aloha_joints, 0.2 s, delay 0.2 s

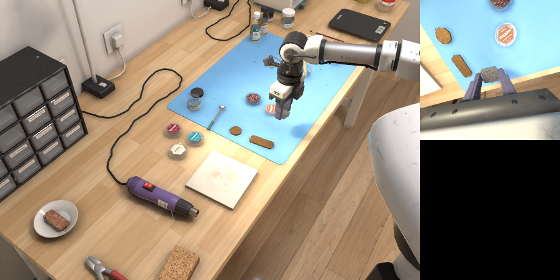R joints 40 101 -97 99 -81 82 18, 756 82 82, 0 -1 -100, 64 -77 1, 37. Torso joints 590. Camera -66 450 886, 67 -12 -73, -17 -99 0
[0.692, 1.757, -1.692, 1.724, -1.411, 1.431, 0.312, 0.34, 0.590]

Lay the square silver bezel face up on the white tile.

[0.576, 1.776, -1.685, 1.868, -1.406, 1.410, 0.569, 0.24, 0.590]
